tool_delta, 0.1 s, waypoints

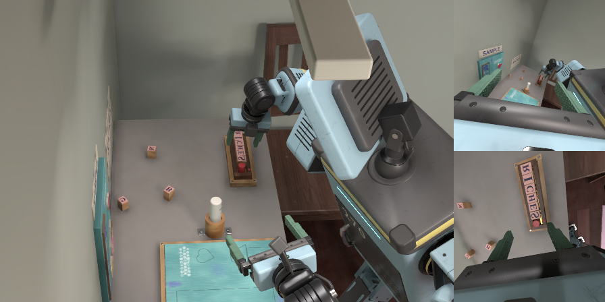R 106 1403 1584, -16 97 16, 98 15 10, 70. L 107 1021 897, -36 18 92, 92 -8 38, 110. Base. Camera 1550, 3 67 74, 100 -4 0

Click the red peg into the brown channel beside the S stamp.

done
